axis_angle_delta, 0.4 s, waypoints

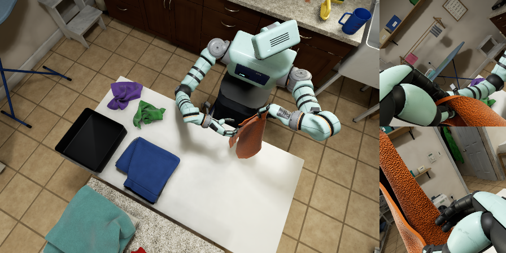R 504 31 1119, -71 66 -25, 68 73 -1, 30, tips 13 18 105, 18 61 105, 3 61 105. L 503 103 1298, -3 -39 -92, 7 92 -39, 0, tips 13 -35 104, 18 -42 105, 3 -42 105. Base. Camera 927 10 2014, -34 -16 -93, -45 89 1

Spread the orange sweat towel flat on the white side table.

right position: -2.1 3.4 -0.5; rotation: 0.54 0.42 0.73 2.1; gripper: 3.0; thumb: 0.0 0.1 -0.1; index: 0.0 0.0 0.0; middle: 0.0 0.0 0.0
left position: 0.0 0.0 0.0; rotation: 0.20 0.00 -0.98 0.1; thumb: 0.5 -3.6 -2.3; index: -0.4 2.6 -1.6; middle: 0.2 1.3 -0.9
base: 0.0 0.0 0.0
